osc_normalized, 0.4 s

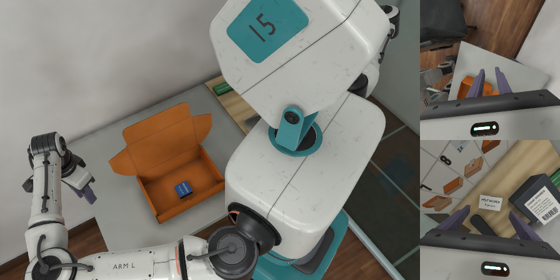R 354 -607 860, 0 0 -100, 98 19 0, 116. L 527 286 961, 0 1 -100, 99 11 0, 31. Base. Camera -41 384 1847, 37 -43 -82, -80 -60 -4

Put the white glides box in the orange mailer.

[-0.001, 0.006, -0.126, 0.000, 0.000, 0.000, -0.81, 0.002, -0.003, 0.001, 0.000, 0.000, 0.000, 0.52, 0.000, 0.000, 0.000]
